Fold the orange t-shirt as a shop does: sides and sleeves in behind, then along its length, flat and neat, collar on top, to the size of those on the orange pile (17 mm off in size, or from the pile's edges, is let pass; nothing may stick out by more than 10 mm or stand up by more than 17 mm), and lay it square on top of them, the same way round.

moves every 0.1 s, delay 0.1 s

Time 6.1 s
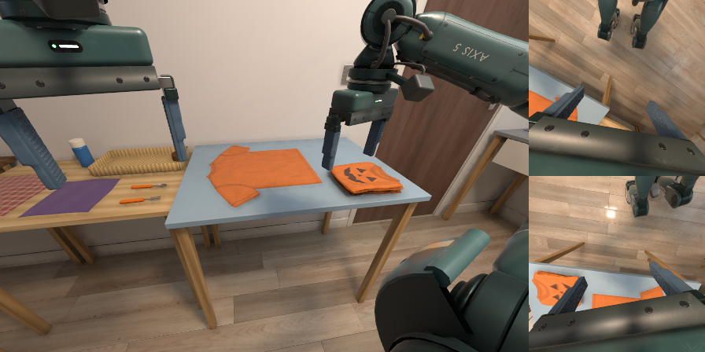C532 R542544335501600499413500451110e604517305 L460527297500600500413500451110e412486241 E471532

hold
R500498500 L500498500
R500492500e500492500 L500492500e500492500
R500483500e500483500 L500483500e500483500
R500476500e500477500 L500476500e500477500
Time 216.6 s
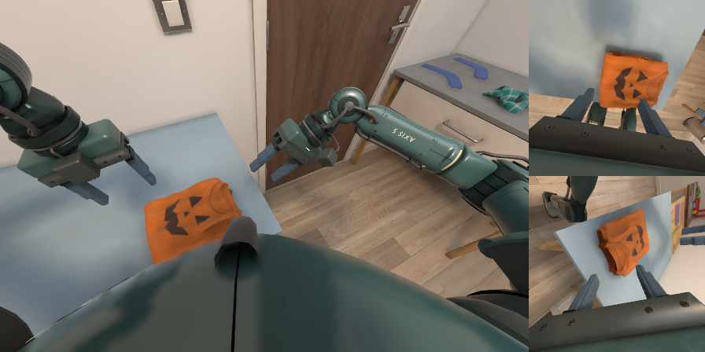C552 R499585319433571479433429478067e601566298 L433574299511599505589488543078e369520249 E494552

R505481500504499488500 L482489491501500498500
R504482500503499489513 L482489491501499498508
R504484500503498490500 L483490492501499497500
R504485500503498490513 L484492493501500497508
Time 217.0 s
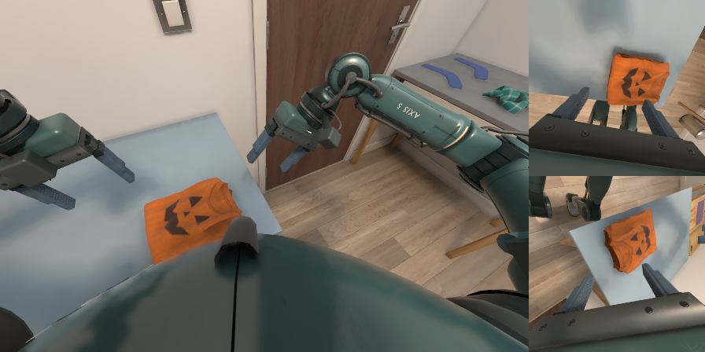C552 R501578319444581482423441474089e598560302 L426570296514599507589484543093e366524241 E494552

R504486500503499491500 L486493494
R503487500502499492513 L487494494501500499508
R502490500502499493500 L489495494501500499500
R502491500502499494500 L491496495501500498500
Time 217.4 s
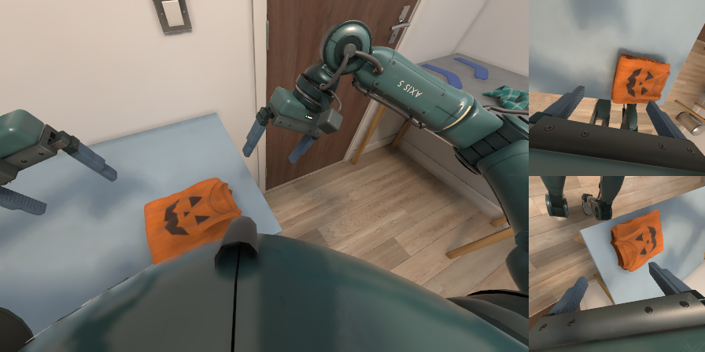C552 R502573319455588484417452470110e594553307 L421567293517598509588481543109e365529233 E494552

hold
R501498500500500499500 L498499500
R500500500 L500500500
hold
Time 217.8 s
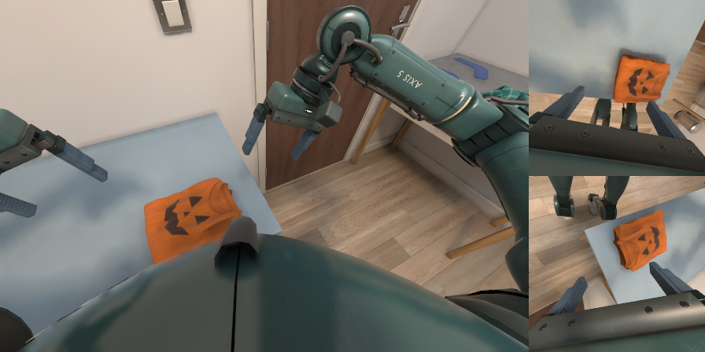C552 R503571319459590485415457469110e592551309 L419566292518598509588480543109e364532230 E494552

hold
hold
hold
hold
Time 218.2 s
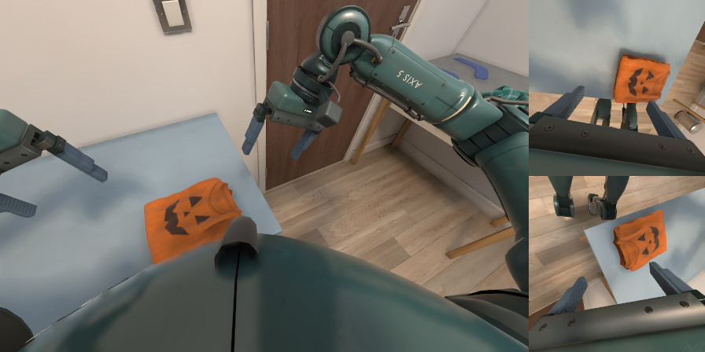C552 R503571319459590485416456469110e592551309 L419566292518598509588480543109e364532230 E494552

hold
hold
hold
hold
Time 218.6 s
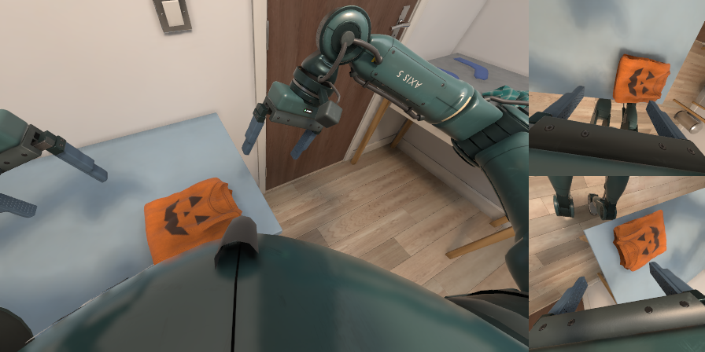C552 R503571319459590485416456469110e592551309 L419566292518598509588480543109e365532230 E494552

done
